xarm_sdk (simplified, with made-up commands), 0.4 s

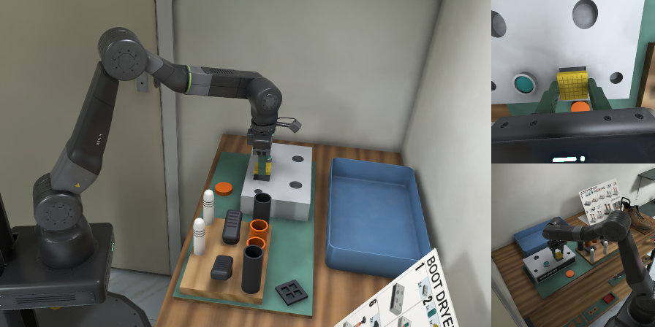R 617 86 916, 6 4 -100, -25 -97 -5, 45. Base. Camera 394 -1035 1673, 13 82 -55, 99 -12 5
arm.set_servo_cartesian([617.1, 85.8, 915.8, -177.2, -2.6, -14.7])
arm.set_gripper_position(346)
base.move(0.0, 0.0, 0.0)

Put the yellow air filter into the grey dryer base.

arm.set_servo_cartesian([618.3, 87.2, 898.7, -177.0, -3.2, -14.7])
arm.set_gripper_position(280)
base.move(-0.1, -0.1, 0.0)
